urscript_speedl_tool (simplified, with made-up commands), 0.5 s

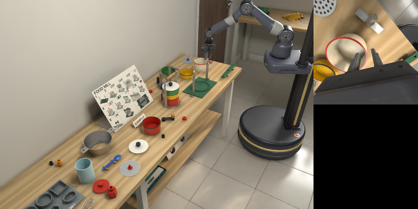R 380 1093 2164, 0 100 0, 93 0 37, 35. Base. Camera 1182, -3 59 81, 100 5 0

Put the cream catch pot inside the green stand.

speedl(in_tool([-0.001, 0.000, 0.074, 0.00, 0.00, 0.00]), a=5)
rq_move(174)
set_base([0.000, 0.000, 0.000])
